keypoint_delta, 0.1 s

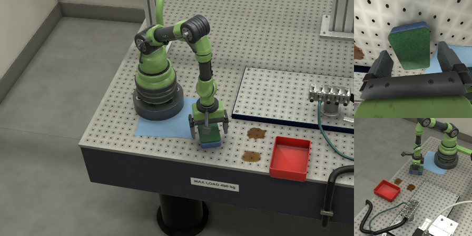R -5 1305 1299, 0 100 0, -99 0 -11, 94. Camera 1343, -6 69 72, 100 8 0

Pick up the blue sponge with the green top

R500515500500500500500500500
